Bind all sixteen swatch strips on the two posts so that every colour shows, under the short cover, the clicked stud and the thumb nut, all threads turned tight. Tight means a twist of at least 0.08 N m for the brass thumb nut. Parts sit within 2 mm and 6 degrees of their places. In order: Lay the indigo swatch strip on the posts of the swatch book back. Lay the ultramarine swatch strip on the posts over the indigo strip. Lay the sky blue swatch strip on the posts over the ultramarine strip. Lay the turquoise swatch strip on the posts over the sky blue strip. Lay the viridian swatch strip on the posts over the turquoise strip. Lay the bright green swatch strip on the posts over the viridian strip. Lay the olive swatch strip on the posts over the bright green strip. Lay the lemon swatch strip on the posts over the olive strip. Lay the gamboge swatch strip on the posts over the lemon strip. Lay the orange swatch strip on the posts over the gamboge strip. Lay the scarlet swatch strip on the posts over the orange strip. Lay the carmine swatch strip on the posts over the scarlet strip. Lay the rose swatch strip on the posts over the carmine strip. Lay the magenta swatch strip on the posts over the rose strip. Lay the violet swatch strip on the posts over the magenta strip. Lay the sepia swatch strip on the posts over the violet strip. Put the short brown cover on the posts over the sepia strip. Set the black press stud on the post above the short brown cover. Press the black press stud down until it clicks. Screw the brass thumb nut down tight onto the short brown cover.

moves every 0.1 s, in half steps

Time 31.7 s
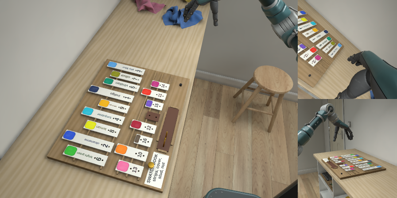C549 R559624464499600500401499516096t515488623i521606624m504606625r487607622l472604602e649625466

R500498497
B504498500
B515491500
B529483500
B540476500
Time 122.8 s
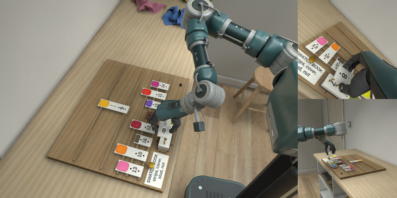C549 R525674369499600501401498516035t515521624i523571625m507571625r490543556l478541551e550610446

R525528495502524499500
R510520497502510499500
R503510497
hold
R500500497502500499500
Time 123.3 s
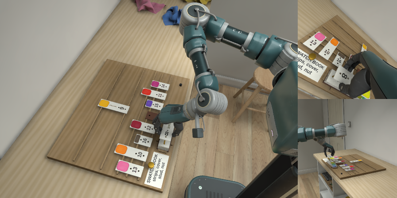C549 R528678369499600502404499527035t515521624i523571625m507571625r490543556l478541551e548613442

hold
hold
hold
R502502496503500500500
R502506496504498499500
R502510496
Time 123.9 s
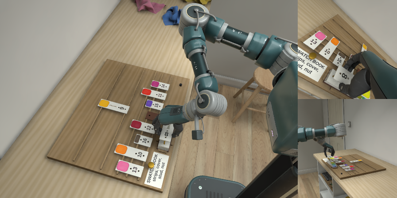C549 R528679369500600504404499527035t515521624i523571625m507571625r490543556l478541551e547613440

R500512497502500499500
R502512499
R502512499
R503510497
R503510497
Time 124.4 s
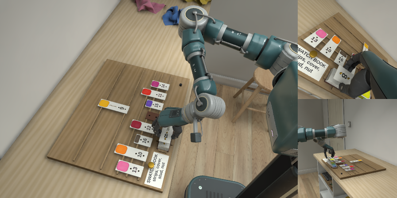C549 R528682369501600504404499527035t515521624i523571625m507571625r490543556l478541551e547615440

R502512496
R500512497
R502512499
R502512499
R503512497
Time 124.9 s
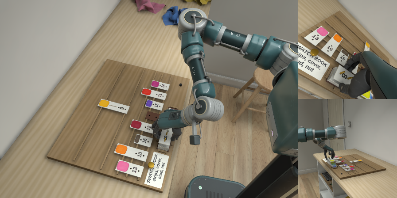C549 R528685369501600504404499527035t515521624i523571625m507571625r490543556l478541551e547617440

R503512497
R503512497
R502510499
R500508497
hold
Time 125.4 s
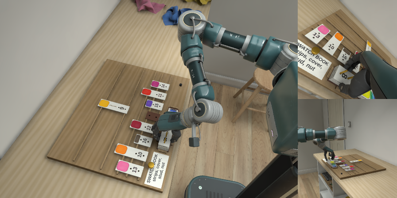C549 R528688369501600504404499527035t515521624i523571625m507571626r490543556l478541551e546619440

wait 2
R502500499t501513498i500494499m499493498
R502502499t500504500i500498500m500498500
Rt500499500i500501500m500501500
R503502497t500499500i500502500m500501500
Rt500499500i500502500m500502500
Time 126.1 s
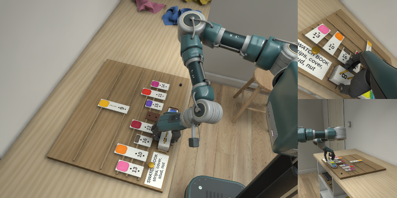C549 R528689369501600504404499527039t515519625i524572625m507572626r490543556l478541551e546619439

R503496497t500498500i500503500m500503500
R503488497
R503476497500496500500i500501500m500503500r500499501l500499501
R502458499500484500500t500500499r500500503l500499504e511462517
R498442501500468500500t500501500i500501500m500501500r500499504l500499503
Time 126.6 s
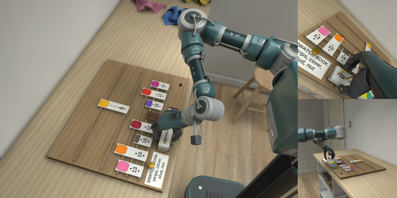C549 R528684369501600505403500522044t515517625i524575625m507576626r490542557l478541553e547616441

R480434516499450498500t500501500m500500499r500497504l501499506
R458442537499436498500r500498505
R432470559497430500500r500500504l501499504e593478610
R419502569497428500500r500501503e588496591
R419520569497432500500r500500502e570500567
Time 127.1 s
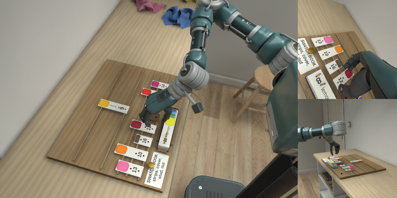C549 R516674379500600504405501469043t515518625i524576625m507576625r490541564l479539559e565607462

R427524562497438500500e546494537
R433524557497446500500r500499501
R438520553497450500500r500500501
R441518551498454501500
R443518547498452501500e494550502
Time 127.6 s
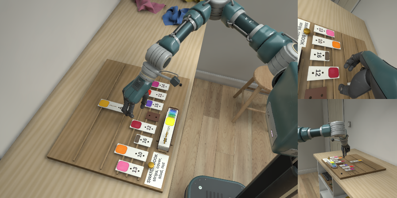C549 R500679393500600502427501432043t515518625i524576625m507576625r490540566l479539559e571608467

R443522547500448500500e485580497
R444522548500444500500e475594482
R453528541498448501500
R467536529498454501500
R481532515500470500500
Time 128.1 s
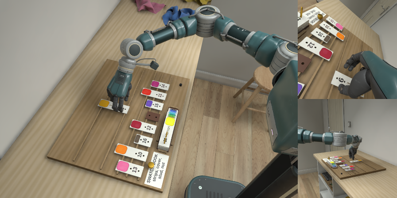C549 R486686406499600500466500406043t515518625i524576625m507576625r490540566l479539559e565626463

R494522505500486500500
R500510500
R503504497501498502500
hold
hold
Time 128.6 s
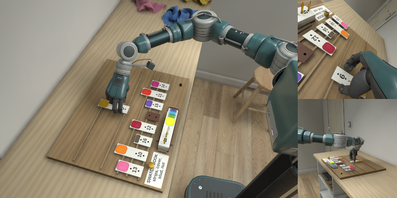C549 R485690407499600500473500404043t515518625i524576625m507576625r490540566l479539559e563628461

R502508499
R502518499
R503520497
R502514496
hold
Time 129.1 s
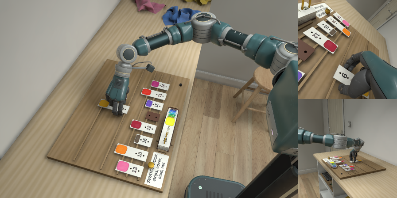C549 R485693406499600500473500404043t515518625i524576625m507576625r490540566l479539559e563630460

R502502499
hold
hold
Rt500503500i500497500m500498500
Rt500505500i500495500m500496500
Rm500496500
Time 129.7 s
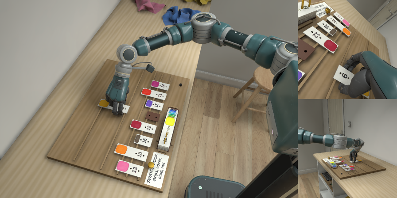C549 R485693407499600500473500404039t515520625i524573625m506573625r490540566l479539559e563630460

Rt500505500i500495500m500496500
Rt500502499i500499500m499500500
Rt500508498i499497499m500498499r500500499
Rt501515497i499494499m500495499r500500497l500500498
Rt501519496i499492498m500492498l501500497
Rr500500497
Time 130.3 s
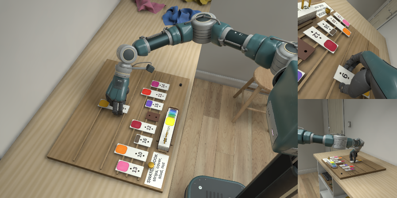C549 R485693407499600500473500404036t515522624i524572625m506572625r490540563l479539558e563630460

R500492497i499491498m500492497r500500497l501501497
R502478496500504500500r500500497
R506458492500516500500r500500497l500500498
R515444487500530500500m499492498r500500497l500500498
R534446472501546502500e531450534
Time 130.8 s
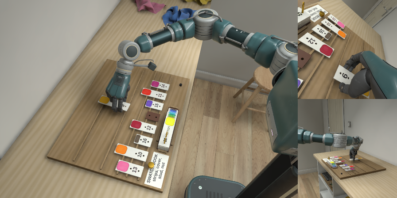C549 R486686405499600500463500407035t515522624i524571625m507572625r490540559l479540554e565626463

R550458457501556502500e533440535
R561470448501556502500r500501498l500501498e529446526
R561476445500554500500e520456515
R561480445499554498500e512480508
R559484446499556498500r499501499l500501499e504502502
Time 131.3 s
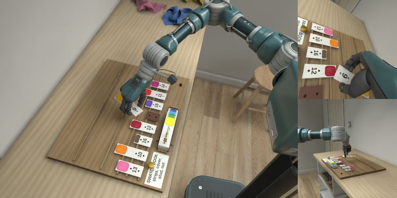C549 R500679394499600501425500434035t515522624i523571625m506572625r491541557l479541551e572614469

R559480446500558500500e491506495
R562478444500560500500e476500483
R563476441500562500500r500502499e459496466
R564482440500562500500e445498452
R564484442501562502500
